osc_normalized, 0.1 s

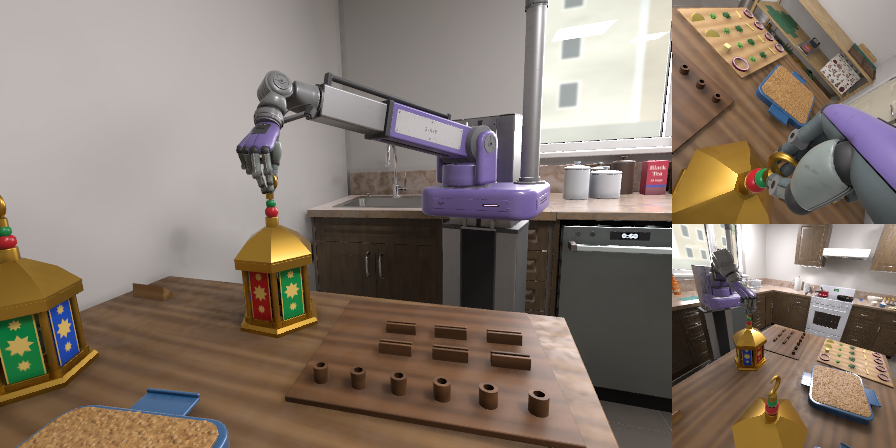R 730 -171 1147, -4 -4 -100, 91 42 -6, 6, tips 16 37 122, 24 61 123, 6 57 123, -8 28 64, -17 31 57. Base. Camera 1231 412 1200, -76 -62 -19, -62 78 -6

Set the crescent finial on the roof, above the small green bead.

[0.000, 0.000, 0.000, 0.000, 0.000, 0.000, 0.85, 0.000, -0.006, 0.000, 0.001, 0.006, 0.002, 0.000, 0.000, 0.000, 0.001, 0.004, 0.006, 0.000, 0.000, 0.000, 0.000, 0.000, 0.000]
